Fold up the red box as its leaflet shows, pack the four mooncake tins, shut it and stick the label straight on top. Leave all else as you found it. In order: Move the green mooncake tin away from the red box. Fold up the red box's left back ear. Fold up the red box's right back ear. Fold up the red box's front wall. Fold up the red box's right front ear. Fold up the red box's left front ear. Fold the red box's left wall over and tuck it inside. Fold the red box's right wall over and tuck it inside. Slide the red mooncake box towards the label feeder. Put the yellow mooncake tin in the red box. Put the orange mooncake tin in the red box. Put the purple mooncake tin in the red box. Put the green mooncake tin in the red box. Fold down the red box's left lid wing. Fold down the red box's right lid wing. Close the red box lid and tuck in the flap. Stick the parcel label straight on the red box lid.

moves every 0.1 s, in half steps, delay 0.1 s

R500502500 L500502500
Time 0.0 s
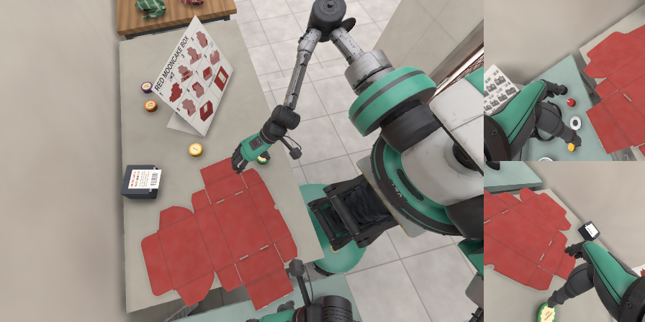C566 R504676327500600500409499459096t515488623i521606624m504606625r487607622l472604602e559608415 L513665220500600500591500541096t515512623i521394624m504394625r488393622l472396602e603656195

R501502498
R503504497501496498500
R505504491503488500500
R507504485504482498500
R511506480507476498500
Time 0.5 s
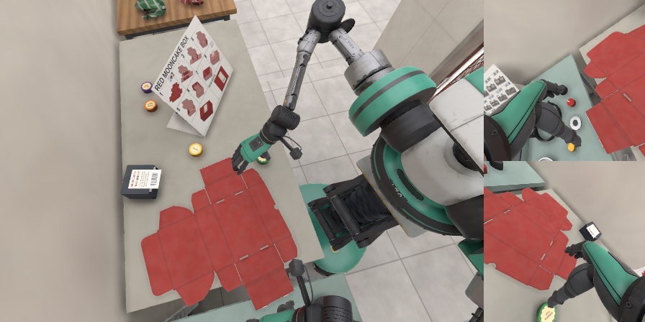C566 R505676327500600501410500456096t515488623i521606624m504606625r487607622l472604602e558609415 L513665220500600500591500541096t515512623i521394624m504394625r488393622l472396602e603656195

R512508479508468496500
R512508482507464498500
R513506487505460497500e501580498
R514506496505458497500e511590499
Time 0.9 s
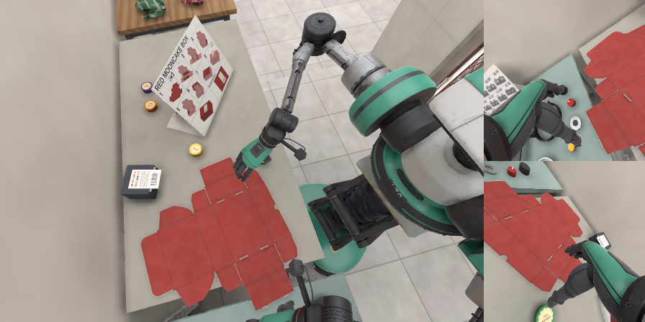C566 R507677323501600506421504439096t515488623i521606624m504606625r487607622l472604602e556622415 L513665220500600500591500541096t515512623i521394624m504394625r488393622l472396602e603656195

R514508509504456495500e522606495
R511510522500456497500e537598496
R509514536498458499500e549594494
R511518547497460500500e560586492
